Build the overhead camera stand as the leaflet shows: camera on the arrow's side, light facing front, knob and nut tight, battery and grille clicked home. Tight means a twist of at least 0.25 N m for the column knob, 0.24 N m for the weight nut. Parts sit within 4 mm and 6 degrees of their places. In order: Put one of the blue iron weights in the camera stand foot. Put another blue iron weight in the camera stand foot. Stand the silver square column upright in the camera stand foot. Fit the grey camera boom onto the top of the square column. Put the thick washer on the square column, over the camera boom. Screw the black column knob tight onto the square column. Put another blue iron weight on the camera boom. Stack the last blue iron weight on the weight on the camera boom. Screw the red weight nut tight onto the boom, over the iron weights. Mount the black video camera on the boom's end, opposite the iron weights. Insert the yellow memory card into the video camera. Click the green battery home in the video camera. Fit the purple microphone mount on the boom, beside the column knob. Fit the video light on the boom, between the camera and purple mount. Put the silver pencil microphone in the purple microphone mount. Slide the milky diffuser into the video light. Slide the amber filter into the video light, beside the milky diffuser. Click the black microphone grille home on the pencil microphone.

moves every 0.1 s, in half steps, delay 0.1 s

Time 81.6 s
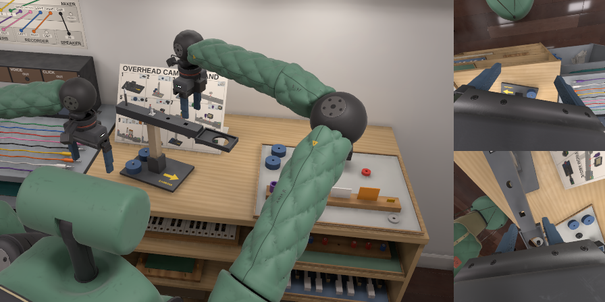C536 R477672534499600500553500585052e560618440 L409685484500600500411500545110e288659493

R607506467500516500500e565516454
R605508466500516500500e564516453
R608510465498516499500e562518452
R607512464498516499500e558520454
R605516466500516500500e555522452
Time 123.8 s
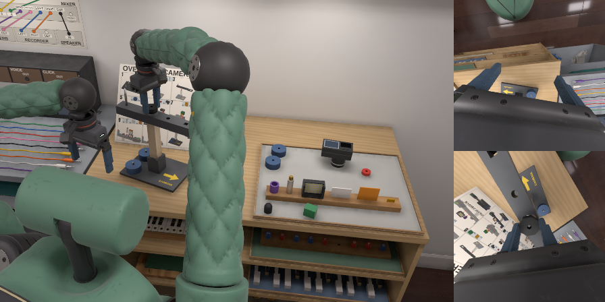C536 R441677547499600500434500424038e497590435 L409685484500600500411500545110e288659493

hold
hold
hold
R500498496498500499513
hold
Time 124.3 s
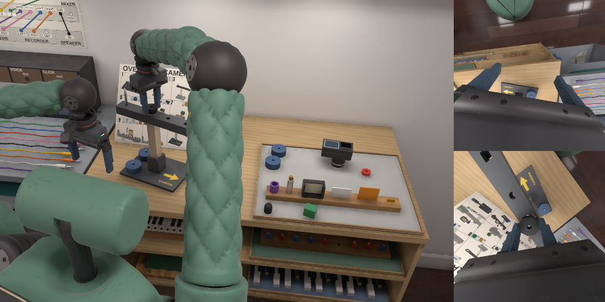C536 R442677547499600500431500427038e496589435 L409685485500600500411500545110e288659493

hold
hold
R502496497500480500500
R500496496500438500500
R502496497500406500500
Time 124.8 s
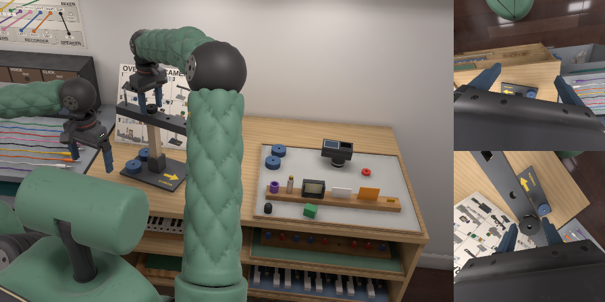C536 R442677547500600500439500421051e499591436 L409685485500600500411500545110e288659493

R504498498500392500500
R502498497500390500500
R500498496500392500500e547546542
R499496497500390500500
R498496496500390500500
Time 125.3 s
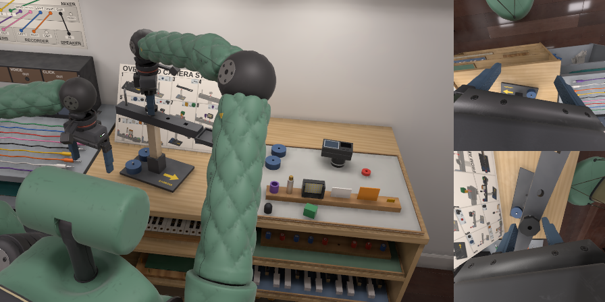C536 R442677547500600499520499402051e512598443 L409685485500600500411500545110e288659493

R500498496499392502500
R502498497501392503500e536554540
R502498497502392501500
R500496496502392501500
R499498497500390500500
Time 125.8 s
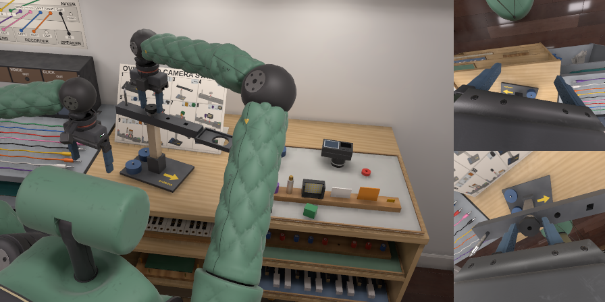C536 R442677547500600500593500463051e524609450 L409685485500600500411500545110e288659493

R501498498500390500500e518556538
R502498497500392500500
R500496496500390500500
R500498496499390502500e512554534
R499498497499392502500
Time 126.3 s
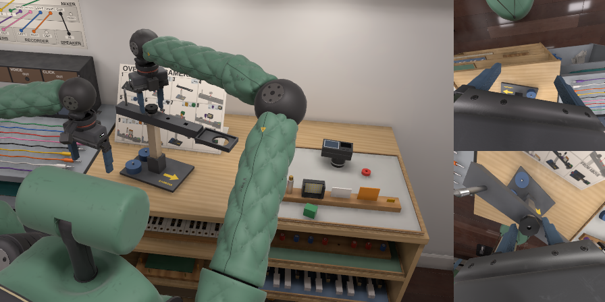C536 R442677547500600500582500557051e532621457 L409685485500600500411500545110e288659493

R499496497500390500500
R500498496502392501500
R502498497502390501500e504548527
R502498497500392500500
R502496497500392500500
